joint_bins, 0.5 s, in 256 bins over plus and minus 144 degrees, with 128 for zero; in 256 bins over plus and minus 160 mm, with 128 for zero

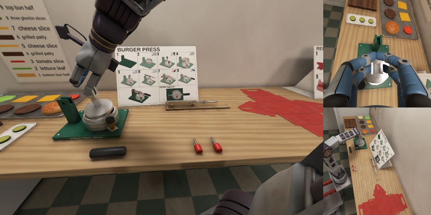R joints -21 -8 111 32 48 19, 736 266 167, 35 55 -76, 93 -29 21, 0, tips 18 -7 142, 18 4 141, -18 16 146, -18 -17 146. Torso joints 176. Base. Head -21 31. Camera 333 158 291, 80 -31 -51, -36 -93 0

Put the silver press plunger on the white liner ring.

128 127 129 128 126 127 17 128 117 133 128 143 137 128 144 139 128 113 138 128 128 128 128 128 128
